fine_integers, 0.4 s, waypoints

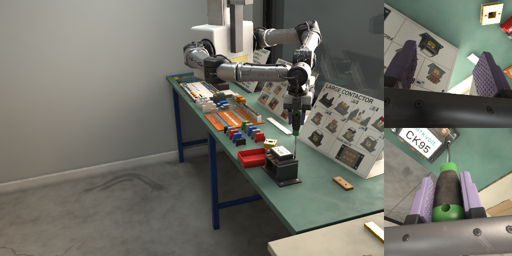R 688 -289 256, 0 0 -100, 85 53 0, 31. L 573 -106 258, 1 -6 -100, -99 -13 0, 75. Base. Camera 1372 -1295 763, -73 55 -40, 63 78 -7
68801,-28873,25617,15291,27418,39,3145,57285,-10610,25814,23311,-20504,685,7466,0,0,0

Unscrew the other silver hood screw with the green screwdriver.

68683,-29230,25323,509,31394,-57,0,57258,-10586,25822,23309,-20500,673,7466,-6,3,-1
